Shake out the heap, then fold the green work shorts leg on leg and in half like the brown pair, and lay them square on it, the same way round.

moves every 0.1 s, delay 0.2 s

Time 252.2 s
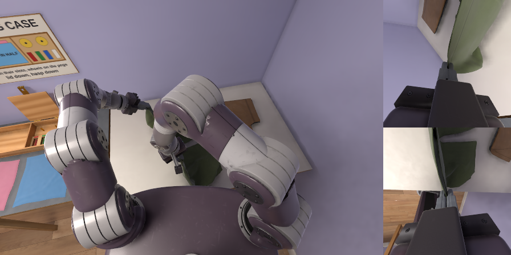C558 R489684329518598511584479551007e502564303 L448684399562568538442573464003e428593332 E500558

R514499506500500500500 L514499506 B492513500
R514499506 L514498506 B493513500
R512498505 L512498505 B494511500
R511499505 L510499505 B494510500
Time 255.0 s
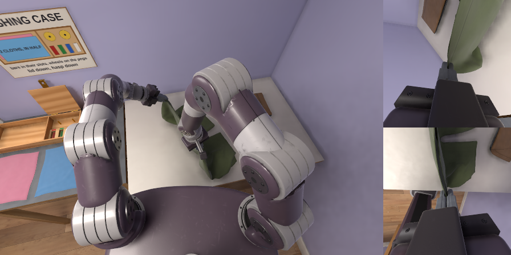C558 R510684341518598511584479551007e515563312 L469684411562568538442573464003e441597338 E500558

R510499504 L510499504 B494509500
R510499503 L510499503500500500500 B495510500
R509499503 L509499504 B495509500
R508500504 L508499505 B495509500
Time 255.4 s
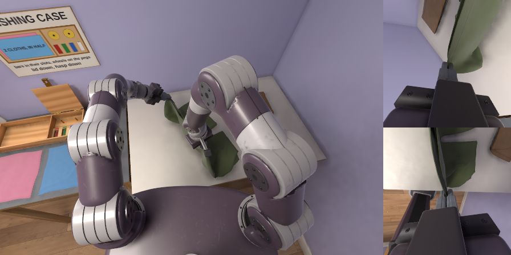C558 R514684344518598511584479551007e517563314 L473683413562568538442573464003e443598339 E500558

R509500504 L509498504 B495509500
R509499503 L508498503 B495508499
R508499503 L507498503 B495507500
R508499503 L508498503 B496507500
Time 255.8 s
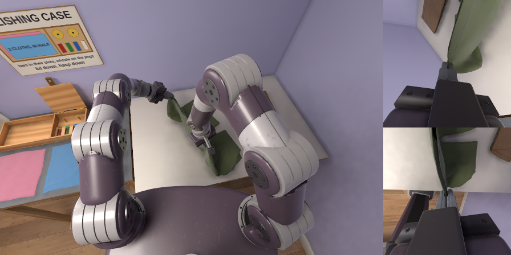C558 R517684346518598511584479551007e520563315 L476683415562568538442573464003e446599340 E500558

R507499502 L508498503 B497506500
R506499502 L506499502 B497506500
R506499502 L505500502 B497505500
R505499501 L505499501 B497504500
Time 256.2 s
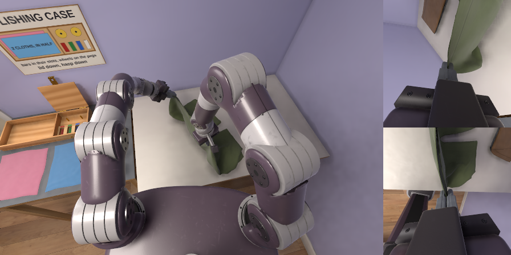C558 R520684347518598511584479551007e522563316 L479683417562568538442573464003e447600340 E500558

R504499500 L504498500 B498504500
R504499500 L503498500 B498503500
L502498501 B499502500
R502499500 L502499500
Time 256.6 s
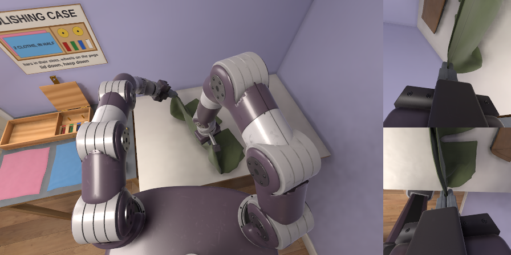C558 R522684348518598511584479551007e523563317 L480683418562568538442573464003e448601341 E500558

hold
L501499499
hold
hold
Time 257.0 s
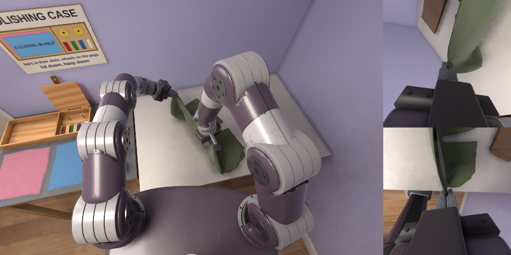C558 R522684348518598511584479551007e523563317 L481683418562568538442573464003e448601341 E500558

hold
hold
hold
hold
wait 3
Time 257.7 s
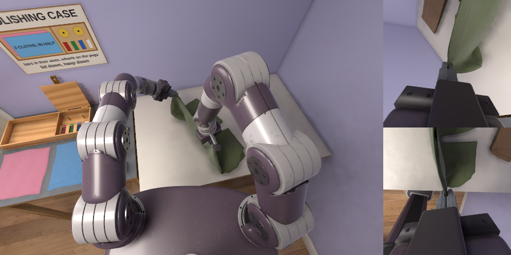C558 R522684348518598511584479551007e523563317 L481683418562568538442573464003e448601341 E500558

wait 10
R496504496 L496503495
R491510493 L491509492
R486516490500500499500 L486516489500500501500
R482521487 L482521487499500501500
R480523486499500499500 L480523486
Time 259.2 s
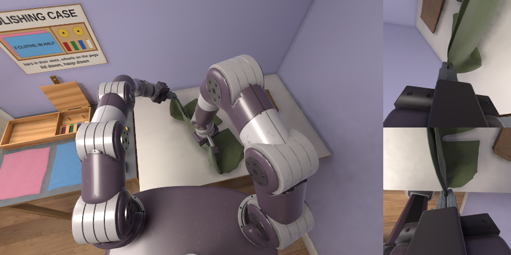C558 R518688346519598511583479551007e519566317 L477688415562569538441573464003e446603340 E500558

R480523486 L480522486500500501500
R480523485500500499500 L481522486
R481523485 L480523485499500501500
R481523486499500500500 L480523485
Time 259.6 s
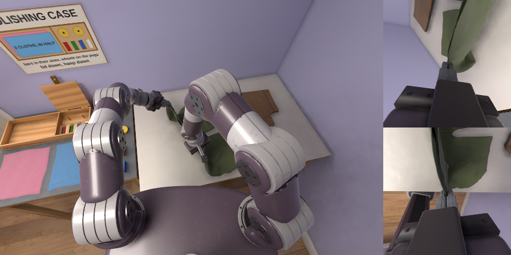C558 R509699340521597510583477551007e510576316 L468698410561570537441572464003e441608339 E500558

R481523486499500500500 L480523486500499501500
R480523486 L481523487500499502500
R481523485500500500500 L481522486
R481522486499500499500 L481522485
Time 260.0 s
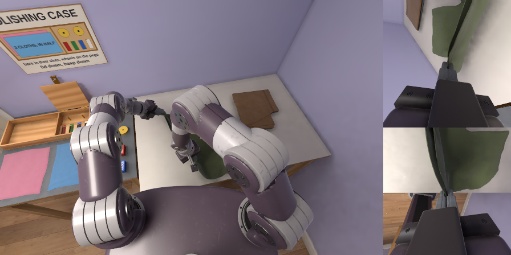C558 R501709335522597509583476551007e501586314 L459708404560571537440571463003e435615338 E500558

R481522486 L481522486500500501500
R480523486500500499500 L480523486499500502500
R480522486 L480522486499500502500
R480521486500501499500 L480521486499500502500
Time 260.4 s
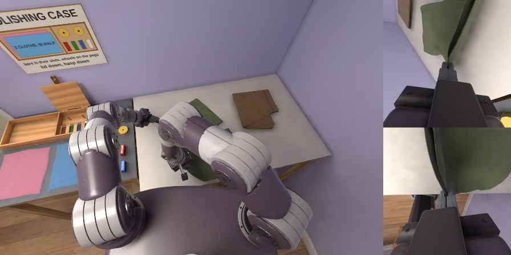C558 R492720329524597508582475551007e493597311 L450719398559572536439569463003e430623336 E500558

R480521486500501498500 L480521486499500502500
R480521486500500498500 L480521486499499502500
R480522486500500499500 L480522486499499503500
R480522486501500499500 L479522486499500503500
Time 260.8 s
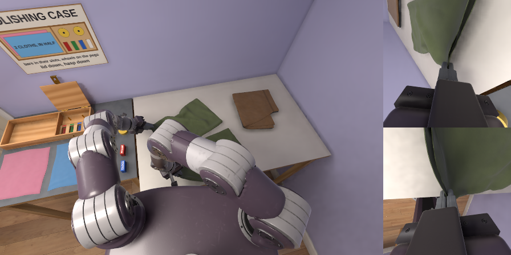C558 R483729324528596508582472550007e486608306 L442729393558574535437567461003e425631333 E500558

R480521486501500498500 L480521486499500502500
R484516488 L484516489
R489511492500500500500 L489511492500500502500
R494506496 L495505495
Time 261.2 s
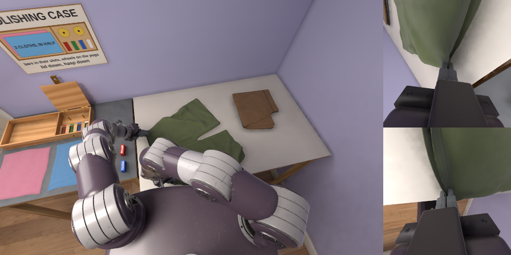C558 R475739318531595509581469550007e482620300 L433738388556576534436565460003e421641329 E500558

L499501498
R501499499
hold
hold
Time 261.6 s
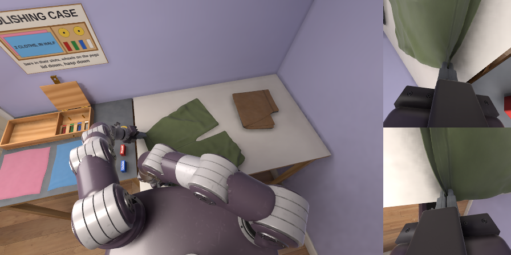C558 R473740317531595509581469550007e481622299 L431740387555577534434564460003e420642328 E500558

hold
hold
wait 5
R501499499500500500529 L501499499500499500529
hold
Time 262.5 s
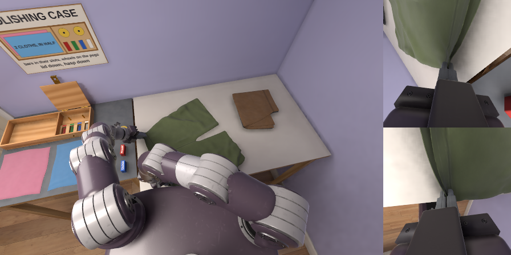C558 R473740317531595509581469550007e481622299 L431740387555577534435564460003e420642328 E500558

L501499499500500500500
hold
hold
hold
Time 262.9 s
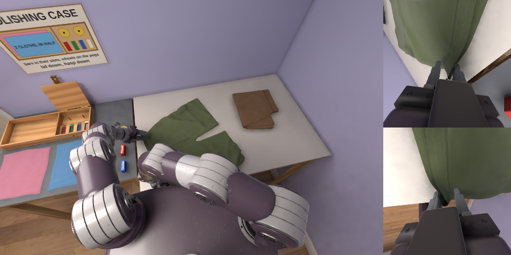C558 R473740317531595509581469550036e481622299 L431740387555576534435564460032e420642328 E500558

hold
hold
L502498499
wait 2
R500489499 L496490495
R499481500 L491484492
R499486500 L493487494
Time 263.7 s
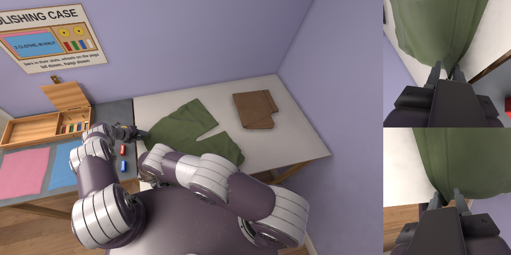C558 R473740317531595509581469550036e481622299 L432740387555576534435564460032e420642328 E500558

R500495499e506501497
Re511507494
Re512509494
Re512509494
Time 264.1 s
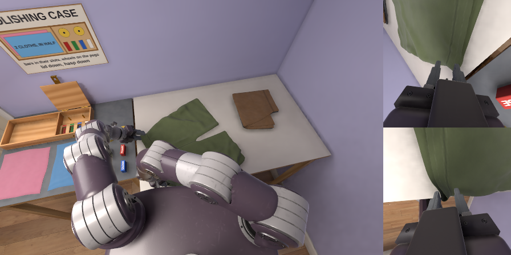C558 R472736318531595509581469550036e483619298 L429736385555576534435565460032e418637328 E500558

R501499499500500500540e512510494 L500498499500500500540
R503486501500501502540 L495487495500500500540
R506468502500501504539 L488472491500501501540
R510459504500502507500 L487463490500501501530
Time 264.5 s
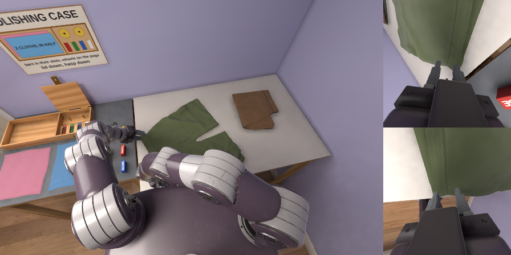C558 R473735317531595508581469550070e488619296 L429736385555576534435565460049e417635328 E500558

R517459506500504510500 L491461491
R524462508500505510500 L493463493499500499500
R529466509500504509500 L495467494499499499500
R535475509499504507500 L497475493497496499500
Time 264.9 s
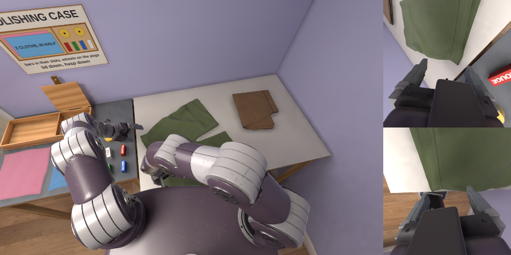C558 R478719320518598508586480546094e497598298 L423721382554577534434564460094e413618328 E500558

R541484510499504504500e533480507 L498483491495494499500
R545490510499504501500 L499487491494493499500
R547491510499504500500 L500488491494493499500
R548491510500504501500 L500489491494493499500
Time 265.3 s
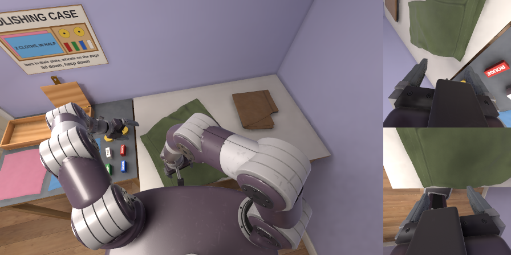C558 R493709325509599506590489541094e510588302 L421712379553578534438563452094e412608327 E500558

R547492510500504501500 L499490491494493499500
R547492510499503501500 L499489491494492499500
R547491510499503501500 L499489490494492499500
R547491511500504500500 L500489490494493499500
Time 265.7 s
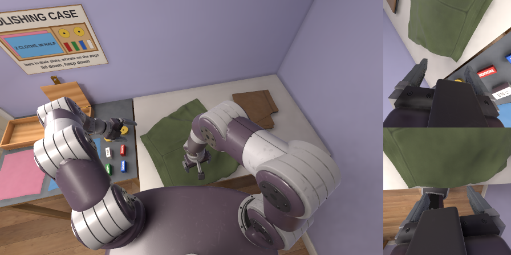C558 R512706330507600504593492536094e523582307 L420708375550580533445559440094e412601325 E500558

R547491511500504500500 L500489491494493499500
R547491511499504501500 L499489491494493499500
R547492510499504501500e533492510 L499490491494493499500e500493498
R547491511500503500500 L499490491494492499500
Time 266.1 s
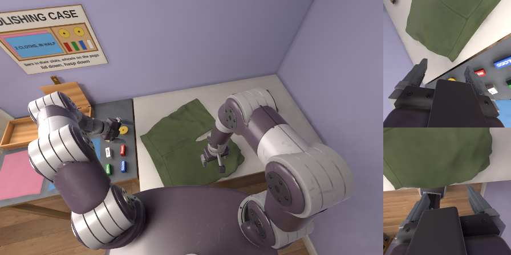C558 R532702335505600503595494532094e537577314 L420703371548582531454554429094e412595324 E500558

R548491510500503500500 L500489490494492499500
R547491510499504501500 L500489490494493499500
R547491511499504501500 L499489490494493499500
R548491512499504501500 L499489491494493499500
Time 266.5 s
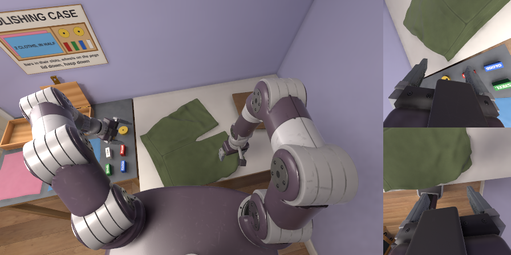C558 R552699339503600502596497527094e552574317 L419699368545584530464548420094e412589322 E500558

R547491511499503501500 L500490491494493499500
R541492509500503500500 L500491492495494499500
R531494506500503500500 L500493493496495499500
R518496502 L499495495
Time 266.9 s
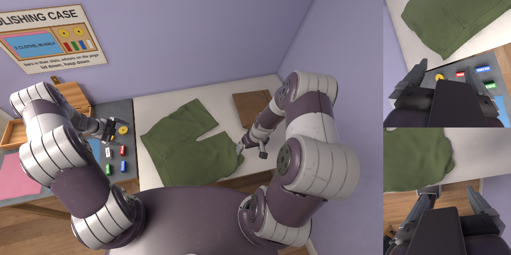C558 R572695344500600500598500522094e565573317 L418695364543586527474541412094e413584320 E500558

R508498501
hold
hold
hold
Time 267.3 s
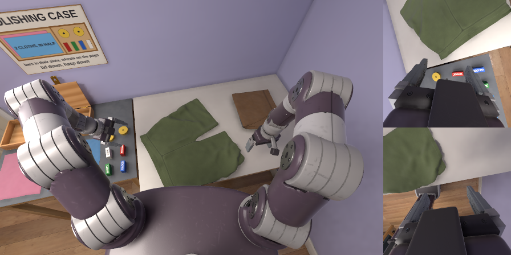C558 R578694346499600500598500520094e568573317 L417693363543587526477538411094e412582320 E500558

L501499499
hold
R499500499
hold
hold
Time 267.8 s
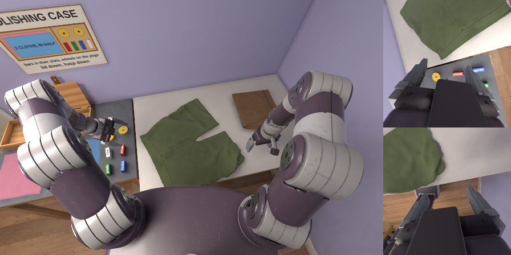C558 R578694346500600500598500520094e568573317 L418693363543587526477538411094e412582320 E500558

R500503499500504500466
R500507499500508500500
R499512500500513500500
R499516500500516500500
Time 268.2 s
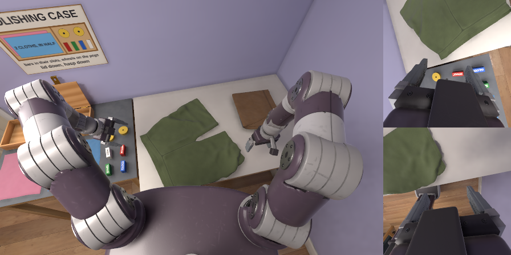C558 R578696346500600500599500516081e568575318 L418693363543586526477538411094e413582320 E500558

R499517500500518500500
R499517500500518500500
R498517500501518500500
R498517500501518500500
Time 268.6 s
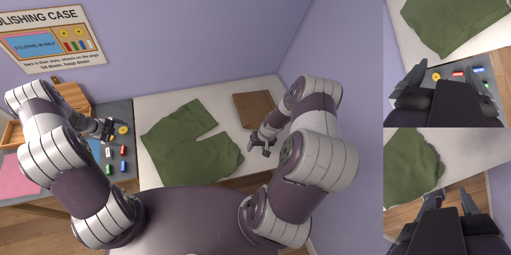C558 R577702346500600500600500495060e568580320 L418693363543587526477538411094e413582320 E500558

R499516500500518500500
R499517500500518500500
R499517501501518500500
R499517501501518500500
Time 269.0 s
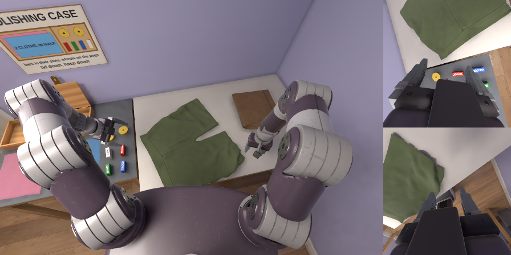C558 R576710346500600499595500468060e569586323 L418693363543586526477538411094e413582320 E500558

R499517500500518500500
R499517500500518500500
R498517500501518500500
R498518500501517500500
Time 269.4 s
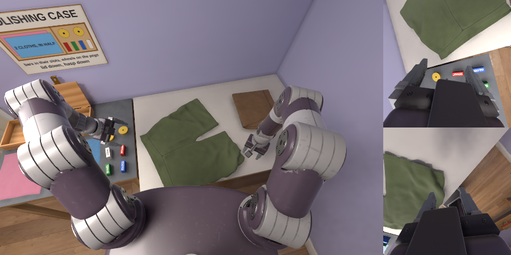C558 R576719347500600499580500440060e569595326 L418693363543587526477538411094e413582320 E500558

R499521500500515500500
R499524500500513500500
R500529499
R500532499501502500500
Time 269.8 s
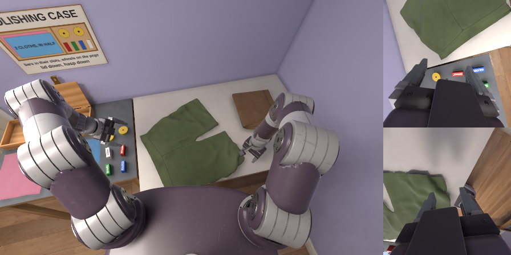C558 R575728347500600499563500422060e569604328 L418693363543586526477538411094e413582320 E500558

R500528499
R500521499
R500511499
hold
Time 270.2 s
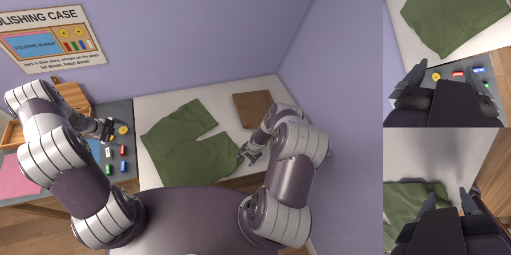C558 R575741347500600499560500420060e569616329 L418693363543587526477538411094e412582320 E500558

hold
hold
hold
R501500499
R501501500
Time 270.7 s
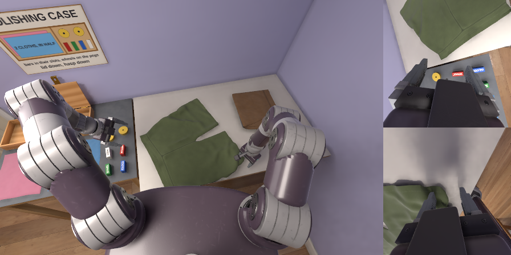C558 R575742347500600500560500420060e569617329 L418693363543586526477538411094e413582320 E500558

R500503500
R500504499
R501504499
R501504499
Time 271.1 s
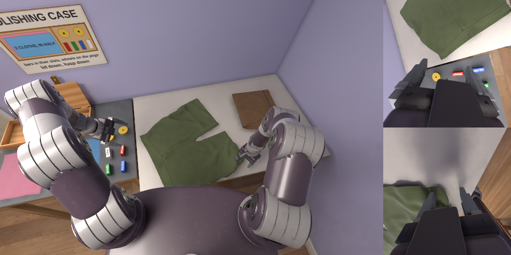C558 R575744347500600500560500420060e569619329 L418693363543587526477538411094e413582320 E500558

R500504499
R500504499
R500504499
R500504499
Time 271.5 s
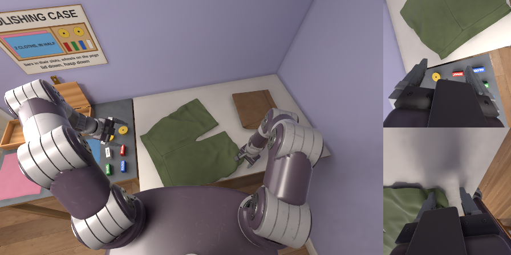C558 R575746347500600500560500420060e569621329 L418693363543587526477538411094e412582320 E500558

R500504500
R501504500500500499500
R501499499
R500499499500500500500
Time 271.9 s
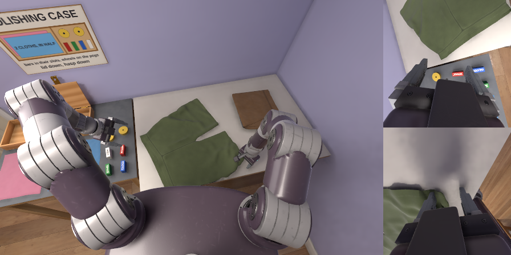C558 R575747348500600500560500420060e569622330 L418693363543586526477539411094e413582320 E500558

hold
hold
hold
hold
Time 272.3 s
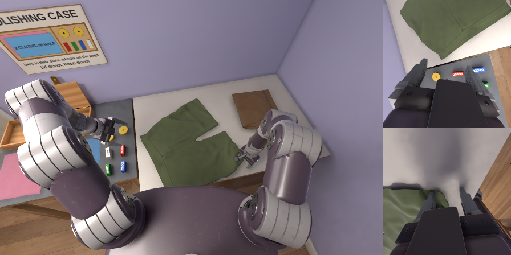C558 R575747347500600500560500420060e569622329 L418693363543587526477538411094e413582320 E500558

hold
R501501500
hold
hold
R501501499
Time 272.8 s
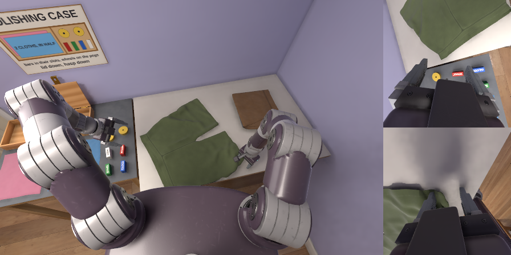C558 R575747347500600500560500420060e569622329 L418693363543586526477538411094e413582320 E500558

hold
hold
hold
R501501499500501499488
hold
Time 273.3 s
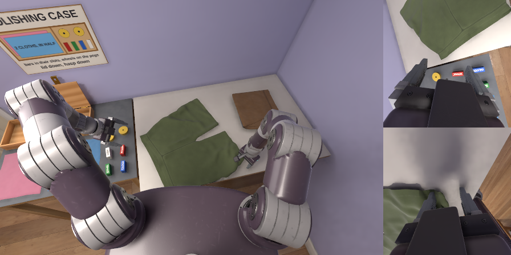C558 R575747348500600500560500420060e569622329 L418693363543586526477538411094e413582320 E500558

hold
hold
R500501499499500500488
hold
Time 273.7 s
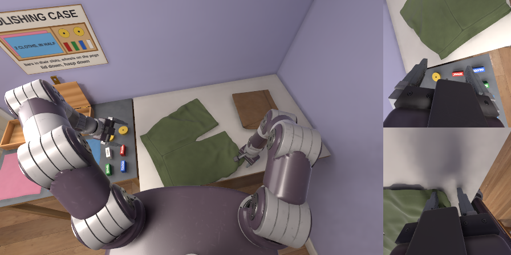C558 R575747348500600501559500420048e569622329 L418693363543586526477538411094e413582320 E500558

R501502498
R501501498500500500500
R500501498500500500488
hold
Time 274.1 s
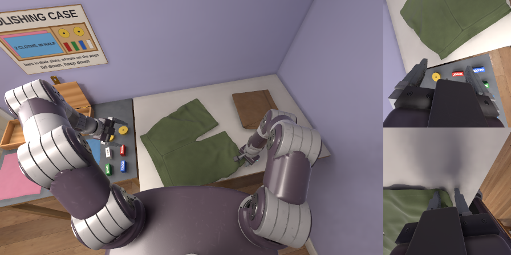C558 R575747348500600500560500420036e569622330 L418693363543586526477538411094e413582320 E500558

hold
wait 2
R501502498
hold
hold
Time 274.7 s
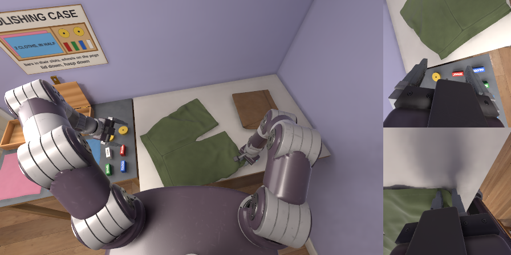C558 R575747348500600500560500420024e569622329 L418693363543586526477538411094e413582320 E500558

R500501498500500500490
R500501498500500500490
R501502498500500500497
hold
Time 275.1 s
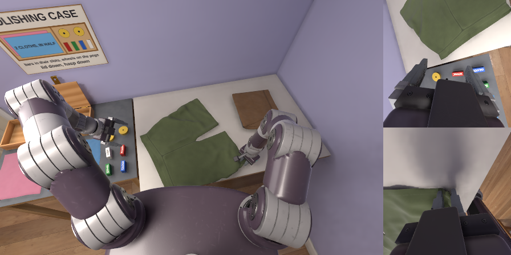C558 R575747348500600500559500420015e569622329 L418693363543586526477538411094e413582320 E500558

R501501498499500500493
R501501498499500500493
R500502498500500500495
R500502498500500500495
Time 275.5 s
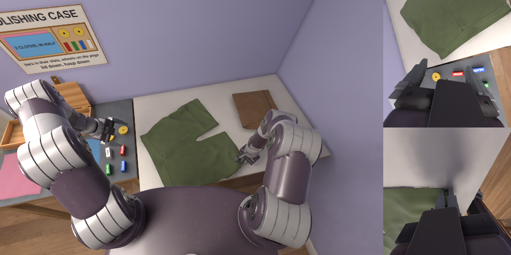C558 R575747348500600500559500420009e570622330 L418693363543586526477538411094e413582320 E500558

hold
hold
R501499498
R502496497
R503492496
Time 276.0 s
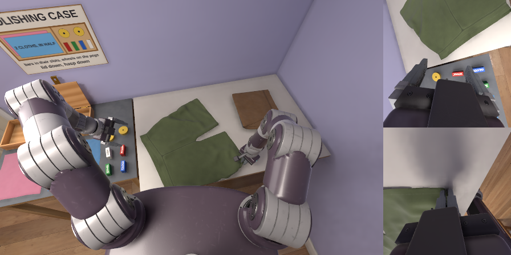C558 R575747348500600500560500420007e569622329 L418693363543586526477538411094e413582320 E500558

R504488495
R504487495
R504488495
R505492493
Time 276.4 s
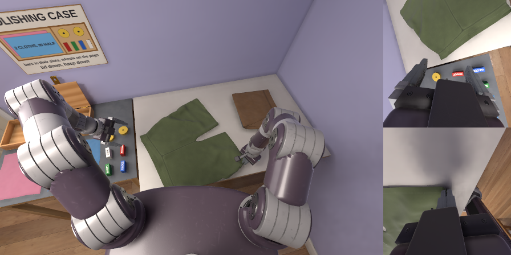C558 R576743346500600500560500420003e570617329 L418693363543587526477538411094e412582320 E500558

R506496491
R506500490
R506503491
R505507493500500499500
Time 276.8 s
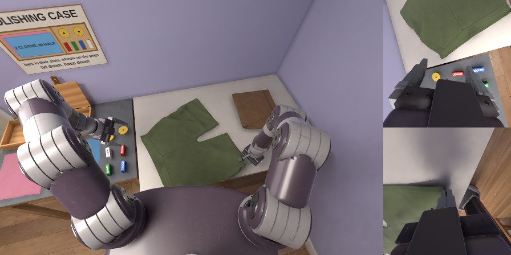C558 R578740343500600500560500420003e573615327 L418693363543586526477538411094e413582320 E500558

R503510496
R501510497
R501507498
hold
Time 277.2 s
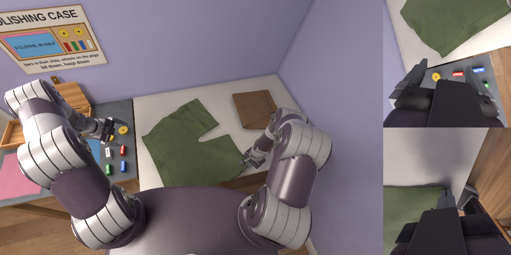C558 R580744341501600500560500420003e574618327 L418693363543586526477538411094e413582320 E500558

hold
hold
R500498499500500500525
R500496499
hold
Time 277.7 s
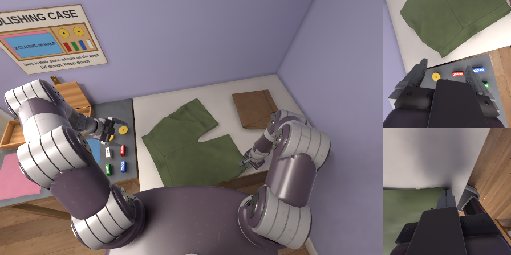C558 R580745341501600500560499420003e574619327 L418693363543586526477538411094e413582320 E500558

hold
hold
hold
hold
R501490499500500501510
